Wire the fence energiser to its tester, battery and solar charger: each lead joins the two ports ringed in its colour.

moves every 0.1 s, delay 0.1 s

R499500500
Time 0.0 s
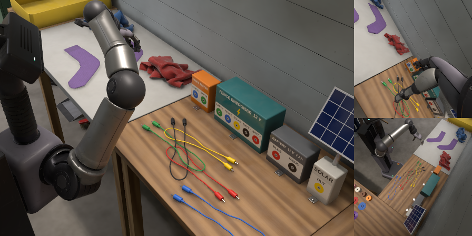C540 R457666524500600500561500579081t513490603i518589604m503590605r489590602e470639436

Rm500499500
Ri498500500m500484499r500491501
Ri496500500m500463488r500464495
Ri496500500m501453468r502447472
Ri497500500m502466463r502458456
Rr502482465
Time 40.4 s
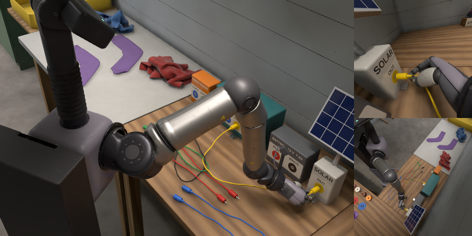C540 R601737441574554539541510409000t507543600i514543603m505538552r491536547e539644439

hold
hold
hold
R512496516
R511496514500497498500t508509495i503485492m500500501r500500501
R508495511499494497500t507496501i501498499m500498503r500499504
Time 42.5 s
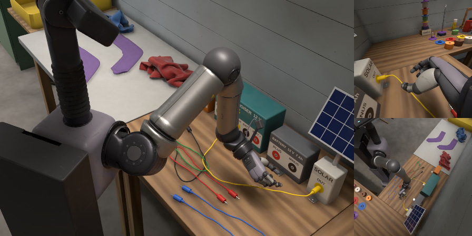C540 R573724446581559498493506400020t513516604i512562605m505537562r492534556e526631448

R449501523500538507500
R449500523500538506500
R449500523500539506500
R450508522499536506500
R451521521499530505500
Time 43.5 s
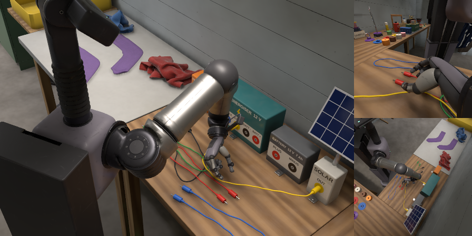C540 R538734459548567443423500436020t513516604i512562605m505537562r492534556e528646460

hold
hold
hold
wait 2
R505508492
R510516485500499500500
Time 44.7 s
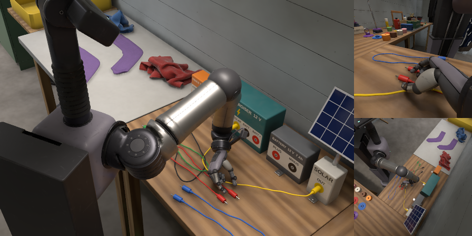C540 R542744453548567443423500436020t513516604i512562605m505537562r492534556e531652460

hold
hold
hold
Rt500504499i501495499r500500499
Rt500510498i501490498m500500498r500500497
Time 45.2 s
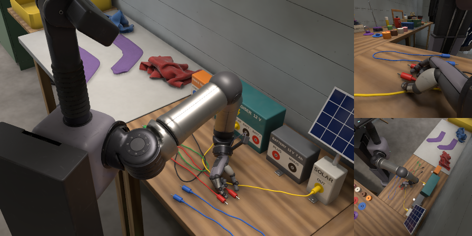C540 R543747451548567443424500436020t513516604i513562605m505537562r492534556e531655460

Rt501515497i502485497m500500497
Rt501516496i502485496r500500497
Rt501514496i502487496m500500497
Rt500506499i500495499r500500498
Rt500505499m500500497r500500498
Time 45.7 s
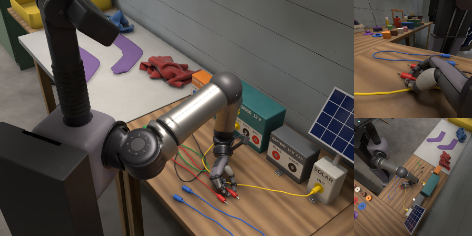C540 R543747451548567443424500436004t513527602i514551603m506537559r492534552e531655460

Rt500506499r500500498
Ri501493499m500500497r500500498
Rr500501498
hold
Rt501508498i501492497m500501498r500501498
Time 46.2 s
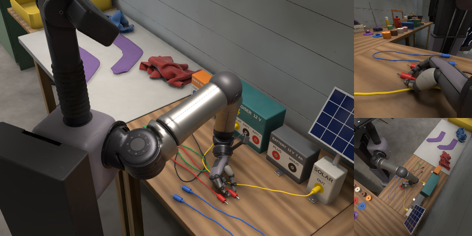C540 R543747451548567443424500436005t513527603i514551605m506537554r492534549e531655460

hold
hold
hold
R500491502500497500500t501509498r500501499
R500481506500494500500
R501465512500487500500
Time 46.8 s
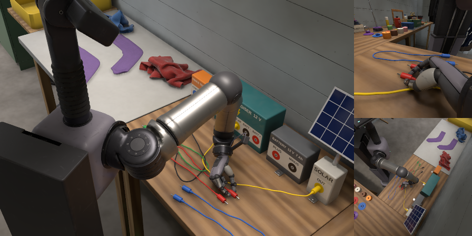C540 R543747451548567443424500436005t513527603i514550604m506538553r492535547e531654460

R501455518500480500500
R502458523500474499500
R503469526500469499500t501510497i501491497
R504482528500467499500t501508498i501492498
R505490529500466500500
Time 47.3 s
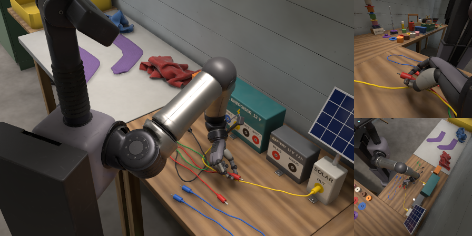C540 R544733458561567458443500418005t513527604i514551604m506538553r491536546e526643460

R505495529500465500500
R505497529499465500500t501509497i501491497
R505497529500465499500
R505497530500465499500
R505498529500465500500
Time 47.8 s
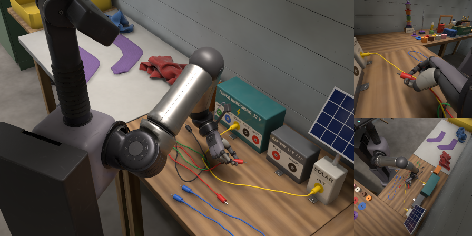C540 R547731471573567490486500401005t513527604i513551605m506538553r491536546e518639464

R506498529500465500500
R507498529500465500500
R509500529500466500500
R515509529500471500500
R522518529500477500500
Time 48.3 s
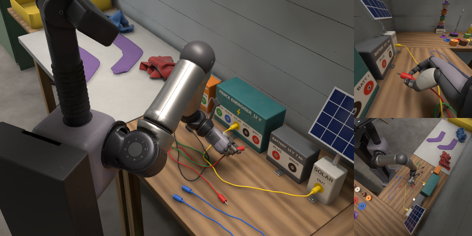C540 R550730483570567524532500405005t513527604i513551605m506538553r491536546e513636466

R525519525500485500500t501510497i502489496
R523514520t501513496i502487495
R516507512500496499500t501515495i502485494
Rt501509498i502491498
hold
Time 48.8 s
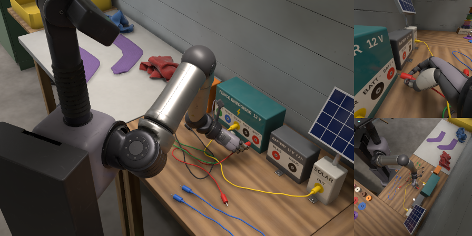C540 R558736493564567538552500414004t513528604i513550605m506538553r491536546e514641468

R500499501i502491497
hold
hold
hold
R502499501500496501500
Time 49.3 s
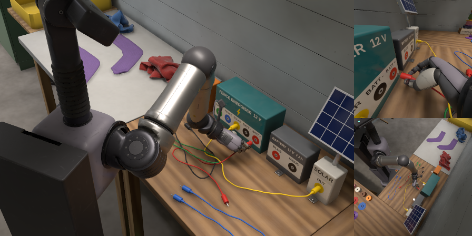C540 R559736494564566539552500415005t513527604i514551605m506538553r491536546e514641469

R504498503499493501500
R506498504499493501500
R506498504
R505499504
R504499503
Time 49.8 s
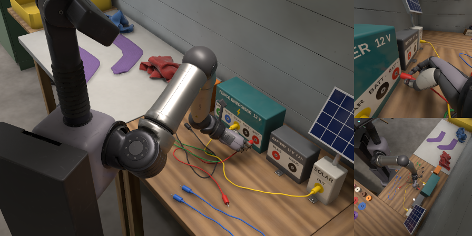C540 R560736495561568542557500418005t513527604i514551605m506538553r491536546e515641468

hold
R501499501
Rt502511497i501490497
Rt502513496i501488496
Rt503515494i502485494
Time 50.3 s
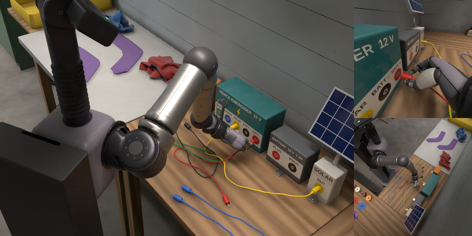C540 R562736496560568542558500418005t512527604i514551605m506538553r491536546e515641468

Rt503517494i503483493
Rt504519493i504481492
Rt504521491i504479490
Ri499478489
Ri497479490
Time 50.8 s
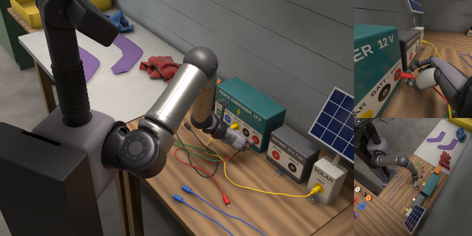C540 R562736495560568542558500418002t512529604i520549605m506538553r491536546e515641468

Rt505514495i500486495
Rt505508498i500492498
hold
R500499501t504512496i502488496
R502499503t503514495i502487495
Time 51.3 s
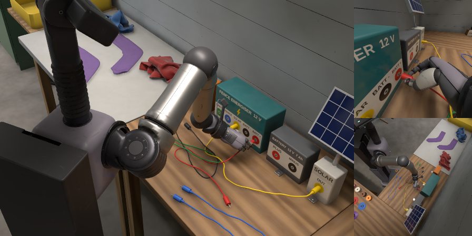C540 R562736496560568543558500418004t513528604i513550605m506538553r491536546e515641468

R504499506502502501500t502515495i502485495
R506500508505505503500t503517494i503484493
R510500513510511507500t504520492i504480491
R516500519516517511500t505523490i505477489
R515501519516518511500t501514494i503485493
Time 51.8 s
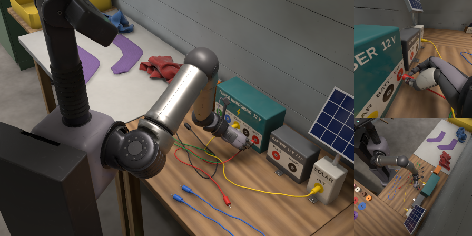C540 R563736497560567543554505416000t515535602i514544603m506538553r491536546e517641467

R510500513512513508500t500514494i503485493m500500501r500500501
Rt498494503i499503502m500499510r500498509
Rt501496504i500501502
Ri500500502
Rt502498503i500497501
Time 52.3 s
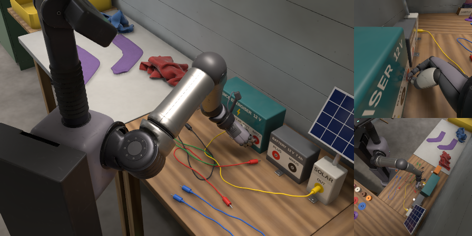C540 R566736501560568542539522410000t510538602i514546605m506536560r492534553e521642464

R501501502500500500500t503500500i501494498
Rt504508497i502486494m500500498r500500498
Rt504507498i502488496m500500497
Rt505509498i502489496r500500498
R501500502t505509498m500500498
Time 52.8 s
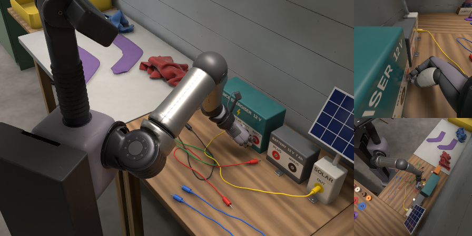C540 R566736501560568542538522410000t509537603i514542605m506537561r492534554e521642464

Rt505507498i502492497r500500499
R502500499496496497500t505503499i501495498m499500500
R503501495493492495500t504494501i499504500m500500502r500500501
R502501493492490493500t503487501i498511500m500500503r500500503
R499501492494492492500t503486501i498513500m500500503
